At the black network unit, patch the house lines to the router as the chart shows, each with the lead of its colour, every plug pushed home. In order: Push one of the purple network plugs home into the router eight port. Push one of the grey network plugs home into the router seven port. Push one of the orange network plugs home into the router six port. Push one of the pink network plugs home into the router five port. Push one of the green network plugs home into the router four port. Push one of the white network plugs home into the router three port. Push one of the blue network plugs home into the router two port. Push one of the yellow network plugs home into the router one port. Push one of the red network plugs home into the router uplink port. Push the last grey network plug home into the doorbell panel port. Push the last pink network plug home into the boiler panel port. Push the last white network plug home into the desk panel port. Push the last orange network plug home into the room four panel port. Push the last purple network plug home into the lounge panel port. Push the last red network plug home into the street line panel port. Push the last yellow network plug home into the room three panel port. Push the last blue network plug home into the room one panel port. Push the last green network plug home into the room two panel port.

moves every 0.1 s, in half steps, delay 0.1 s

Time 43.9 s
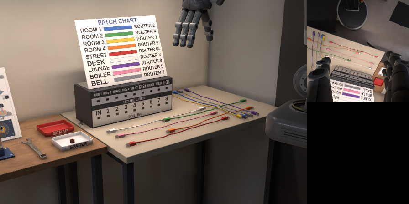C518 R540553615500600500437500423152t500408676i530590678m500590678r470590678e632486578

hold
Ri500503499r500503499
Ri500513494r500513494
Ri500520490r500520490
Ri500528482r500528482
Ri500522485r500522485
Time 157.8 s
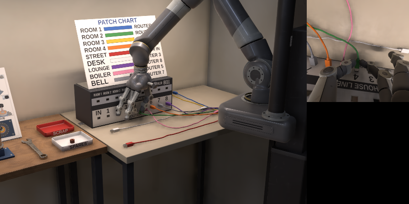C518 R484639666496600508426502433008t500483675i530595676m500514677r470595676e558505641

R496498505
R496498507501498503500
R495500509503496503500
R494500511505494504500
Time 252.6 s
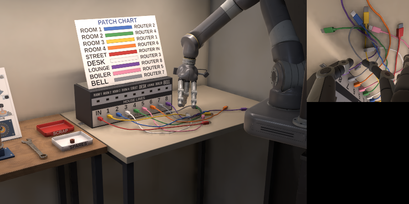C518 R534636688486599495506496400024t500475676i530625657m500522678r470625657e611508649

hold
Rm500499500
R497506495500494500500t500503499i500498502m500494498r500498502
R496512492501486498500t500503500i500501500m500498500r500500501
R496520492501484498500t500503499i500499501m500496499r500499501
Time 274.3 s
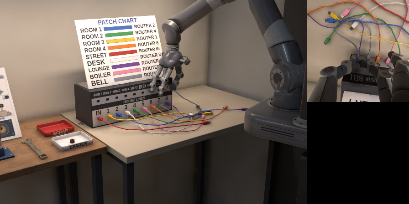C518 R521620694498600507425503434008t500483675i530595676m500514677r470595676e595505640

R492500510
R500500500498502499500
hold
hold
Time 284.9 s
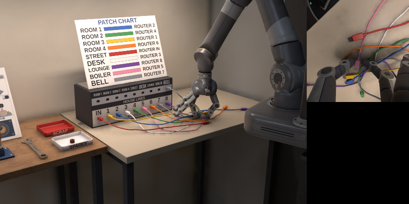C518 R557647673500600507400500502019t500478676i530624658m500520678r470625657e599498629

R499508502m500495500
Rt500504500m500496500
Rt500501500m500499500
Rt500505498i500499500m500492497r500497502
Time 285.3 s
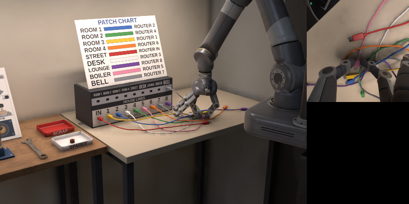C518 R557647673501600507400500502013t500480676i530624658m500516678r470625657e599498629

Rt500510496i500496504m500486494r500493506
Rt500513495i500492507m500482492r500493506
R497504501t500512496i500492506r500492506
R498494499i500491506r500492506
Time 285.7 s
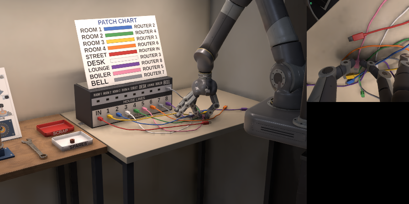C518 R557648673501600507400500502010t500481675i530618663m500514677r470620661e599498630

R499480497i500493505r500492506
R501468498i500492505r500492505
R501468498i500492505r500492505
R500480500r500492505
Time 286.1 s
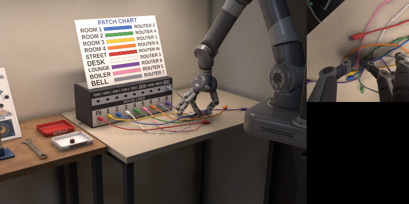C518 R557643673500600508400500502009t500481675i530608670m500514677r470610668e601497627

Ri500494503r500492505
R500500500i500495503r500492505
Ri500495502r500491504
R500496500t500514495m500480491r500495502
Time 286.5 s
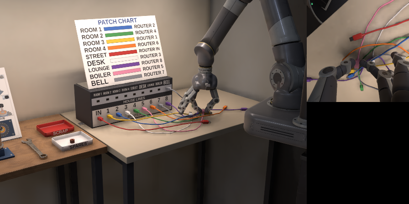C518 R557641673500600508400500502009t500481675i530601674m500514677r470601674e603496625

R496482501500496500500t500522490i500499500m500469483
R487464500500488500500t500525488i500498501m500464479
R472450501500478500500m500463479r500499501
R454440504501468498500i500497501r500498501
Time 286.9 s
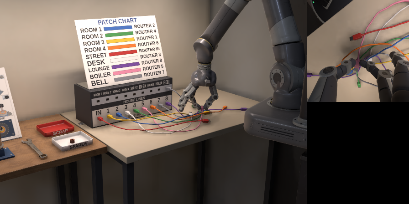C518 R555636673499600508400500496008t500482675i530598675m500514677r470597675e604494623

R433442505501460498500
R419446508501456498500
R412458510501454498500
R410468512501454498500
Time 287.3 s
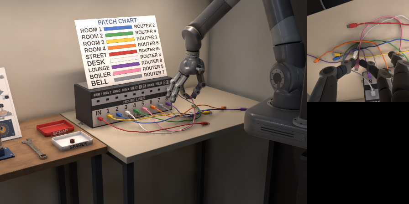C518 R539623675498600508406501465008t500482675i530595676m500514677r470595676e604494621

R410482516500456500500e470526545
R415492522500460500500e468532550
R432500528500472500500
R449502527502482501500
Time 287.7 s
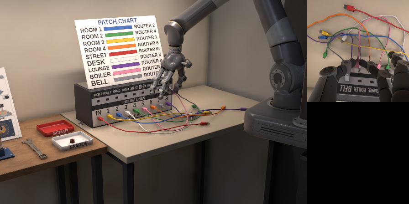C518 R520620679497600507422502437008t500482675i530595676m500514677r470595676e597499630

R466502525
R478500520
R488500517499500502500
R492500510
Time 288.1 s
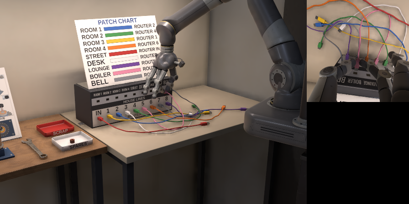C518 R513620684497600507426502433008t500482675i530595676m500514677r470595676e592504636

R496500505
hold
hold
hold
R499500502
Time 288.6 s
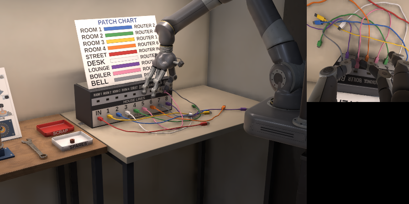C518 R512620685496600507426502433008t500482675i530595676m500514677r470595676e591505637

R498500506499500497500
R497500508
R496500505498500499500
R497500503
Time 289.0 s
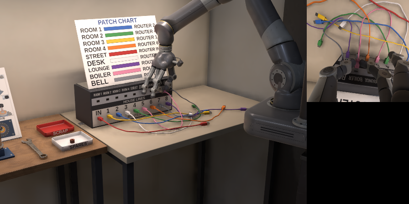C518 R512620686497600506426502433008t500482675i530595676m500514677r470595676e590506638

R496498505
R496498505500498500500
R498498506502496501500
R497498508504496501500
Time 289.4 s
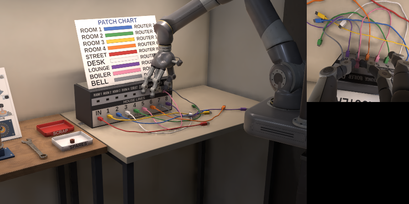C518 R511620687497600506427502432008t500482675i530595676m500514677r470595676e590507639

R495500509505496504500
R494500511
R496500507502498501500
R496500505
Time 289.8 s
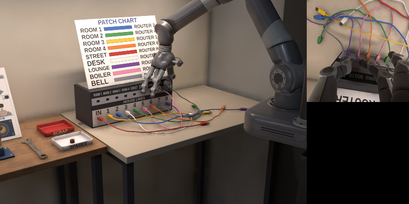C518 R511620688495600508428502430008t500482675i530595676m500514677r470595676e590506638

hold
hold
R499500502500500500500
hold
hold
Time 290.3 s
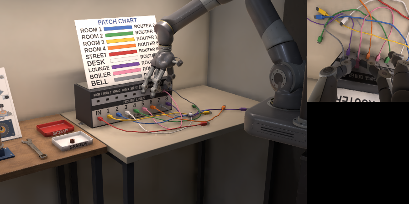C518 R511620688496600508429503430008t500482675i530595676m500514677r470595676e590506638

hold
R500500500
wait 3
R499500502502500501500t500517493m500473487
R497500503503500503500t500505498m500492497
R497498503503500503500t500499500m500501500
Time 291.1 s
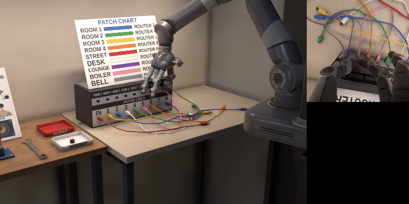C518 R511620688495599509429503430008t500482675i530595676m500514677r470595676e590506638

R499500502503500503500t500498500m500502500
R507504492504504508500t500497500m500502500
R513506481504510514500t500498500
R517506476504512514500
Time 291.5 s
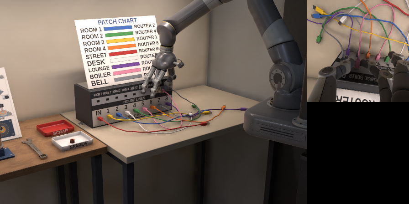C518 R512620687491599512427501432014t500479676i530595676m500517678r470595676e592504636

R514506477502510511500t500504500i500530481m500497500r500530481
R509504486501506509500m500496500
R506500494t500504500
R503500499t500504500i500508493m500496500
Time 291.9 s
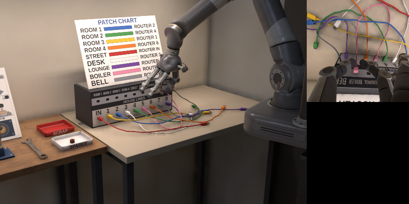C518 R514621683484598515423497437009t500481676i530621661m500514678r470620661e597500631

R497500503t500504500m500496500
Rt500504500m500496500
R497500503t500505500m500496500
Rt500505500m500496500
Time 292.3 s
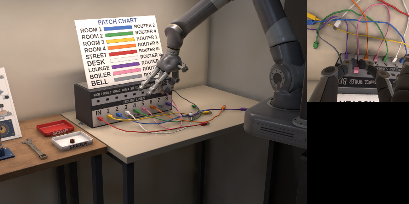C518 R514621684484598514423497437002t500485676i530624657m500510678r470624657e597500632

Rt500505500m500495500
Rt500500499
Rt500500499m500494499
Rt500509496i500499501m500488494r500499500
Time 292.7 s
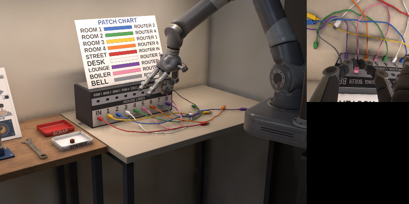C518 R514621684484598514423497437001t500485677i530625657m500509679r470624657e597500632

Rt500522490i500494505m500471484r500496503
R499500504t500533482i500493506m500457469r500493506
Rt500536479i500493506m500452464r500492506
R497500503i500492506r500492506
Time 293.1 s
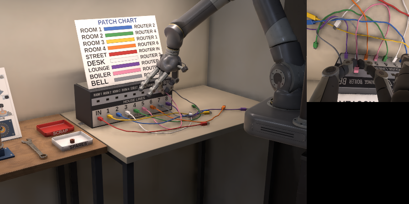C518 R514621684484598514423497437000t500486676i530619661m500508678r470620661e596500632

R494500506i500492506r500492506
R493500508i500492506r500492505
R491500514i500492505r500492505
R487500519i500492505r500492505
